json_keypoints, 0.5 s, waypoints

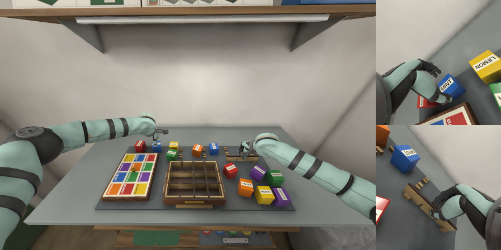R 614 -246 48, 4 0 -100, 100 5 4, 9, tips 13 28 104, 20 50 106, 5 50 105. L 665 212 82, 0 0 -100, -97 -25 0, 57, tips 12 -4 105, 20 -75 105, 5 -74 105. Base. Camera 159 5 538, 83 5 -56, 6 -100 -1
{"right": {"points": [608.3, -245.4, 167.7, 599.0, -246.5, 47.2, 628.3, -245.1, 48.5], "thumb": [12.7, 27.9, 104.5], "index": [19.8, 49.7, 105.7], "middle": [5.1, 50.0, 105.4]}, "left": {"points": [665.5, 212.4, 202.3, 628.0, 202.5, 82.3, 703.0, 221.9, 82.3], "thumb": [12.3, -4.3, 104.7], "index": [20.2, -74.5, 105.5], "middle": [5.1, -74.2, 105.1]}, "base": [0.0, 0.0, 0.000]}

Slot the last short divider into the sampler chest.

{"right": {"points": [607.7, -247.2, 157.3, 603.1, -247.1, 36.9, 623.0, -246.0, 37.8], "thumb": [12.8, 33.6, 103.7], "index": [19.8, 42.5, 105.7], "middle": [5.1, 45.3, 104.7]}, "left": {"points": [665.3, 212.8, 202.1, 628.1, 203.2, 82.0, 702.9, 222.3, 82.2], "thumb": [12.3, -4.4, 104.7], "index": [20.2, -75.1, 105.4], "middle": [5.0, -74.4, 105.1]}, "base": [-0.4, -0.1, 0.000]}
